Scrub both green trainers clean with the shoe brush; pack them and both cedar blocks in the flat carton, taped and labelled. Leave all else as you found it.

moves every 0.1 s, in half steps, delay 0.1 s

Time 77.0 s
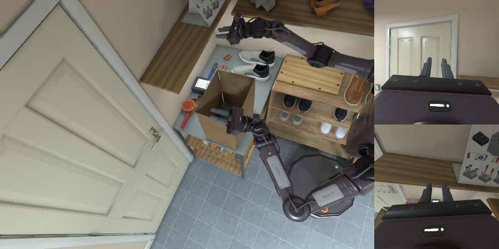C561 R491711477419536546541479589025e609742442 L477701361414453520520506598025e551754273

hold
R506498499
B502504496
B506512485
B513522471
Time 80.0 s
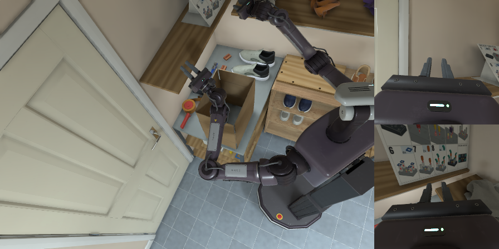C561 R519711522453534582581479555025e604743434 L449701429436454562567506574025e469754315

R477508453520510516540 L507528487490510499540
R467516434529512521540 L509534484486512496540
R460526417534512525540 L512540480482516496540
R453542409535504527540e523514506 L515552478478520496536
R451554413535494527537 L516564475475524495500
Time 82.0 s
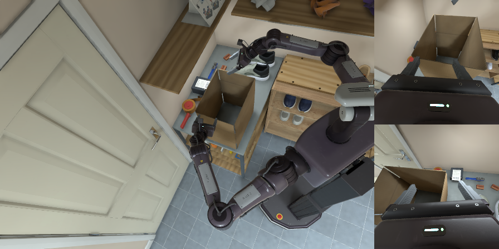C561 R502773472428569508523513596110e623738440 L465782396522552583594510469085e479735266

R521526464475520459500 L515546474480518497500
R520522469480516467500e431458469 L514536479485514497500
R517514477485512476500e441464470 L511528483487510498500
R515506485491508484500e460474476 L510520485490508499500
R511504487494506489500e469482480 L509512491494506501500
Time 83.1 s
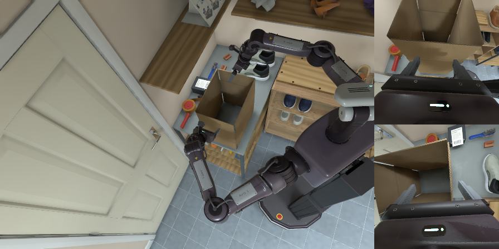C561 R506780463458591501546521586110e603725432 L468794389536564568588501453085e475740271

hold
L503498496
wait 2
L504498500
hold
R505504497 L505498502
R505512497 L507500505
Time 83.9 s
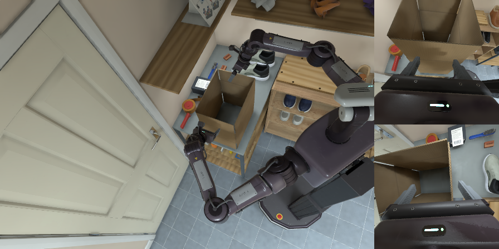C561 R506780463457591501546521586110e603725432 L468794389536564568588500453085e475740271

R505524497 L513504511500498500500
R504538498500498500500 L517508518
R504538498 L519510519
R504528498 L515506515
R503516494 L512502509
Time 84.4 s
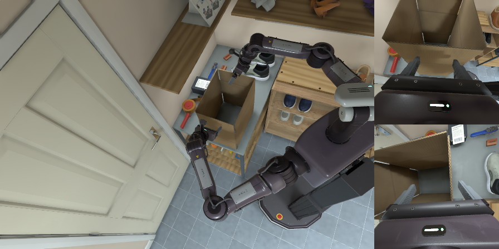C561 R506788463458591500545521587110e604729433 L470796393535564568589500454085e474742274

R503504489 L509498509
R497498481 L511496512
R491496471 L516496521
R486500462 L522500532e487518534
R482504458 L524504540e487518539
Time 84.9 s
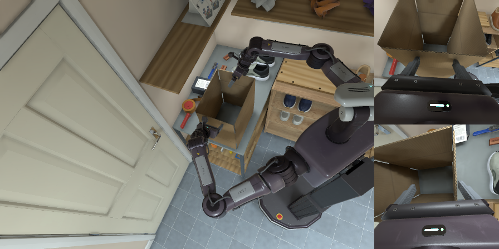C561 R504790459458591500545521587110e604730433 L473797397535564568589500454085e473744277

R480510454 L525508541
R482514453 L525512541
R482520453 L525518539
R483526455 L524524537
R483532457 L522526533
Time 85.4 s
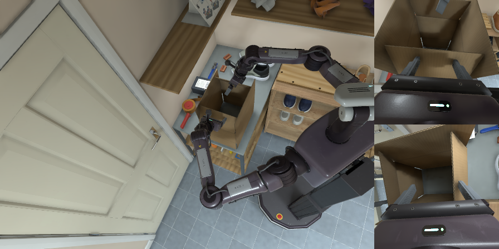C561 R498793448458591501546520587110e601732431 L478800408535564568589500453085e470749286

R485536463 L520528528500498500500
R486540466 L517530523
R490542469 L515534519
R493546474 L514538517
R494548480 L512540514
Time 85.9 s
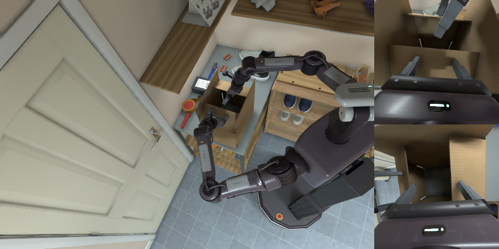C561 R494803439458591501545520587110e597737430 L482807415535564568589500454085e469754293

R497548486 L509540509
R500548491 L506542503
R503546496 L504536500
R505538502 L504520498
R506530503 L503510496
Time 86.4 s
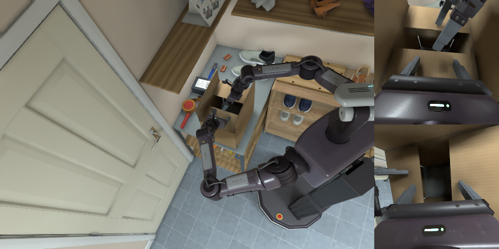C561 R492816436458591501545520587110e596744429 L483817417535564568589500454085e470759296

R506520503 L503506496
R505510502 L500500491
R504504500 L496492484
L488480470
L479464452
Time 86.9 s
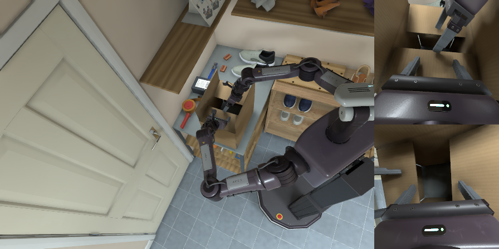C561 R493821437458591501545520587110e596746428 L483817416535564568589500454085e470758295

L472450440
L468444433
L463440436
L456438444
L444438467
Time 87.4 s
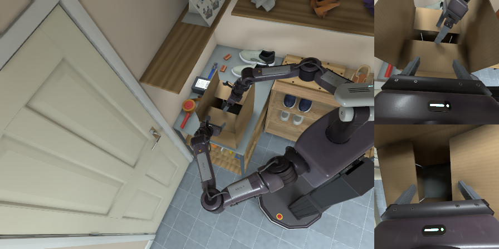C561 R492821437458591501545521587110e596746428 L474804400535564568589500454085e472747280

L433444498
R504502500 L428452527499502498500
L427462546
L436472557
L451486561
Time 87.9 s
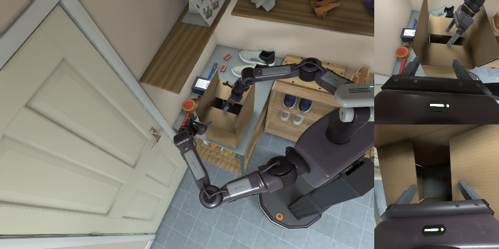C561 R493821437458591500545521587110e596746428 L455790402536564568589499454085e469748289

L472502558498498501500
L498518551
L514528543
L520532537500500500500
L521530530
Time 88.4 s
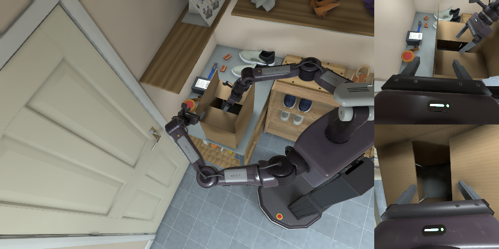C561 R492821437458591500545521587110e596746429 L448792417536565567589499454085e467750308

L517522523
L512512514
hold
hold
hold
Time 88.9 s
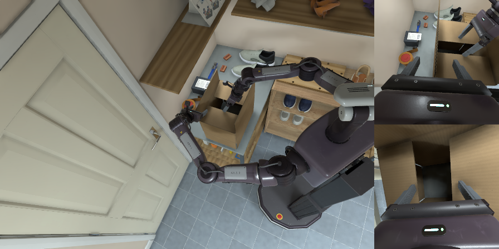C561 R492821437457591500545521587110e596746429 L451798423536564567589498454085e468752312

L504498498500500500460
L504498500500500500460
L506498499500500500460
hold
L504498498500500500460
L504498498501500502460
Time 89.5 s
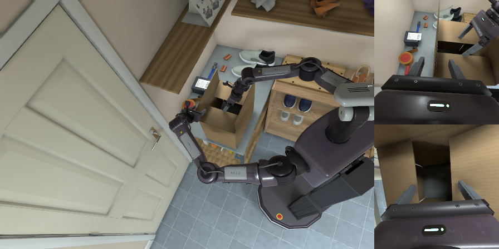C561 R492821437457590500545521587110e596746429 L451798423536564567589498454055e468752312

L504498498501500502460
L504498498500500500460
L504498500500500500460
L506498499500500500462
hold
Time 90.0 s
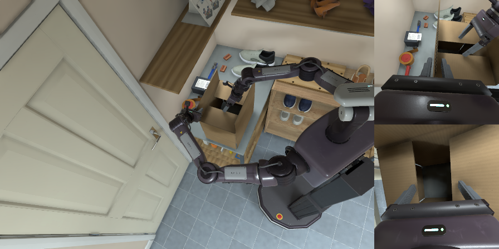C561 R492821437457591500545521587110e596746429 L451798423536564567589499454016e468752312

hold
hold
hold
hold
hold
L508498498501500502500
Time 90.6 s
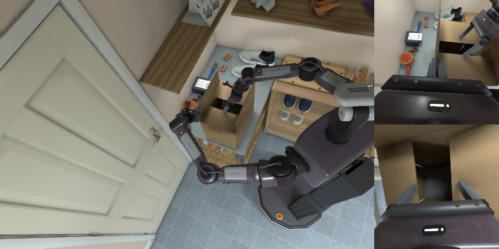C561 R493821437458591500545521587110e596746429 L451798423535564568589499454003e468752312

L510498497503500505500
L512500493506502511500
L518500491509502518500
L523502488513502525500
L526504486516502530500
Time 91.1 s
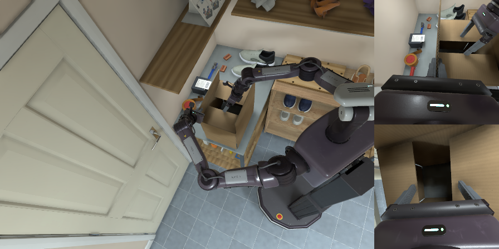C561 R493821437458591500545521587110e596746429 L453798421528564572588512455003e468753305

L526506486517502532500
L526508486518502533500
L527510488518502533500
L526512488518502533500
L526514488518502533500
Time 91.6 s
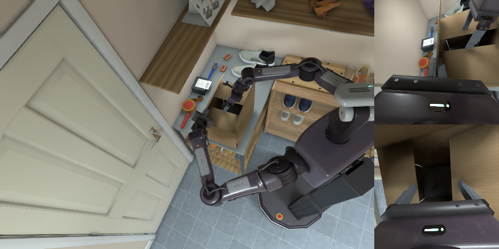C561 R493821437458591500545521587110e596746428 L460800418508557582579546460003e470753289

L523516488519502535500
L521516489517502532500
L519514492515502528500
R504496500 L512512493512502523500
R508486498 L509508495508502514500
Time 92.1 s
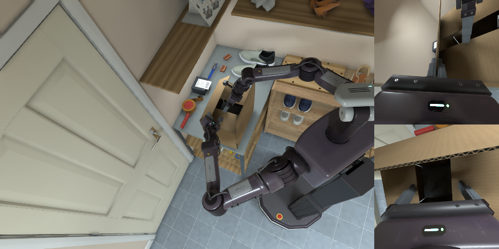C561 R493821437458591500545521587110e596746428 L465804416493544589561573469003e472752280

R515468494 L505504497505502509500
R523450492
R528430489
R531418486
R533412485
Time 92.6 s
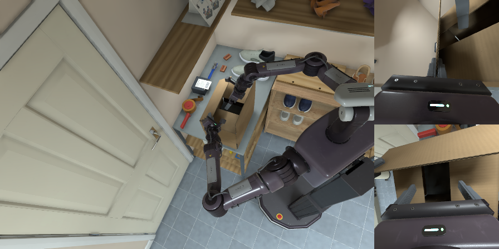C561 R497808435458591500545521587110e600742432 L465805415491542590558576470003e473752279

R532412483
R535416481503500501500
R542422477505500502500e533454510
R554434473512500505500e548452513
R566452467519502510500e560464515
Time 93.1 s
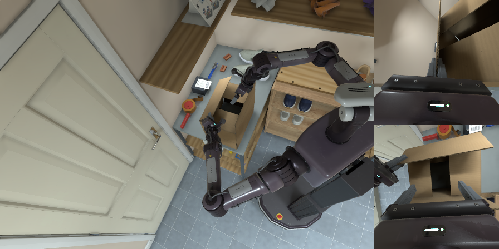C561 R507785430456590504545518587110e609731435 L465805415491542590558576470003e473752279

R573472463525502512500e566466512
R577488461527502513500e561470508
R563514466526502511500
R542550477521502509500
R518570491513500507500
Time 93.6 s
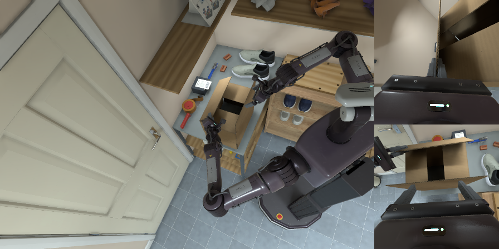C561 R525783420447581526546502589110e625723438 L466805415491542590558576470003e473752280

R498572501
R491558505
R493538504
R496520502e496524502
R496504502e494514501
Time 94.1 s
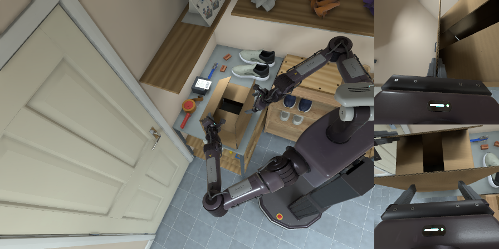C561 R524799421445579528546500589110e625732440 L465805415491542590557576470003e473752279

R491498505e493506499
R482496509
R475500513
R470502516
R467506518
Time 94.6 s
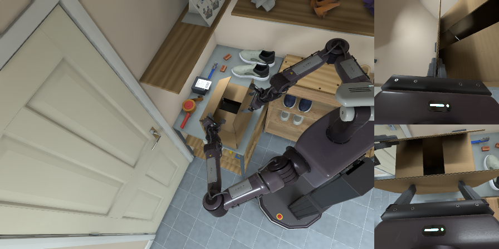C561 R519799423445579528545500589110e622734440 L465805415491542590557576471003e473752280

R467510520
R469514519
R469518519
R471524518
R473528517
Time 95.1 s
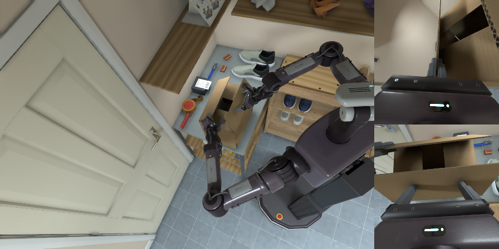C561 R510803428445579527545500589110e617736438 L464805415490542590557577471003e473752280

R478530514
R483530511
R489530508
R490534507
R494534506
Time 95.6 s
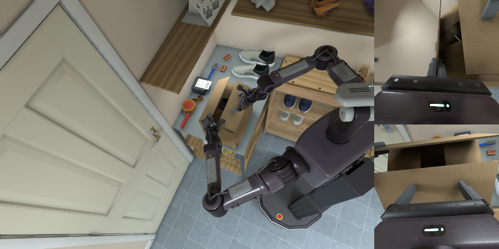C561 R504810431445579528545500589110e613740437 L464805415490542590557577471003e473752280

R498532505
R500526504
R502518504
R504512503
hold
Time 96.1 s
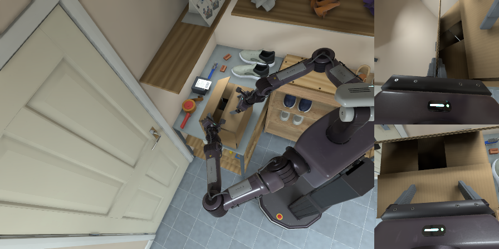C561 R503816432445578528545500589110e611743436 L464805415490542590557577471003e473752280

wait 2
L509498500500504500540
L509498500500504500540
L509498500500504500540
L509498500500504500540
L507498501500504500540
L504498500500502500540
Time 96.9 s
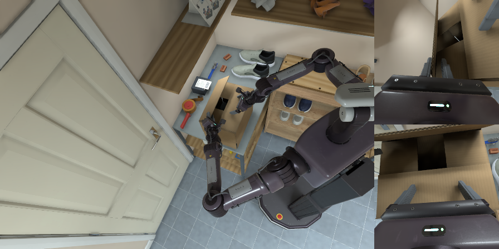C561 R503816432445578528546500589110e611743436 L465805415491542590557577470030e473752280

L504498500502502499540
L504498500500500500528
hold
L503496501501500502500
L503498501499500498500
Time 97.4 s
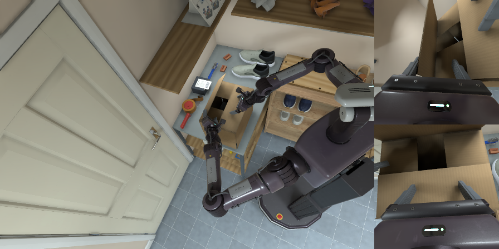C561 R503816432445578528546500589110e611743436 L465805415491542590557576470080e473752280

L504498498497500495500
L504496498493500488500
L504494498489500479500
L504494498488500473500
L505494497485500472500
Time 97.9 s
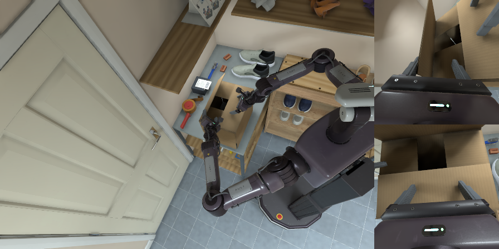C561 R503816432445578528546500589110e611743436 L466804415497548588566567466080e472751280

L505492497484500470500
L505490497483500468500
L505492497483500468500
L505490497484500470500
L507490496484500470500
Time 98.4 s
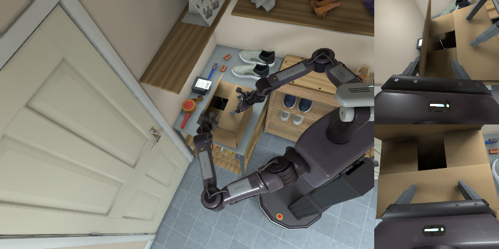C561 R503816432445578528546500589110e611743436 L466802414513560579582538458080e471752284

L505490497483500468500
L507490496484500470500
L507492496485500472500e493500533
L507492496488502477500
L505494497491502484500
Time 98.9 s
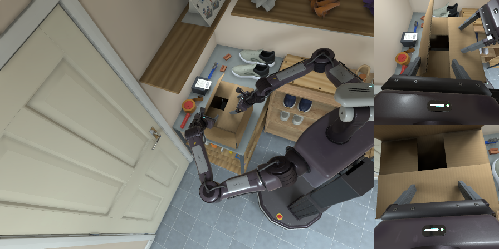C561 R503816432445578528546500589110e611743436 L467800413531564570589506454080e469752292

L508498498495500491500
L510500497
L513504495
L517508493
L522514490
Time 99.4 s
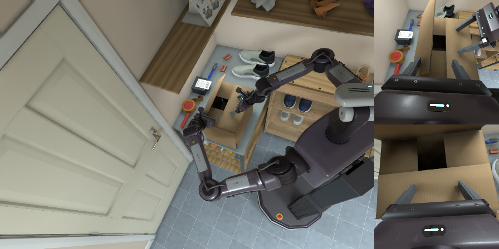C561 R503816432445578528546500589110e611743436 L468800412535564568589500454080e469753293

L524518489
L525522487
L523526488
R503504501 L521528489
L519532490
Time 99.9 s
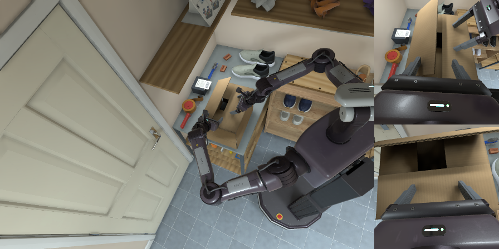C561 R503816432445578528546500589110e611743436 L473805410535564569589501454080e470753290

L518534491
L514534492
L511534494
L511532494
L507526496
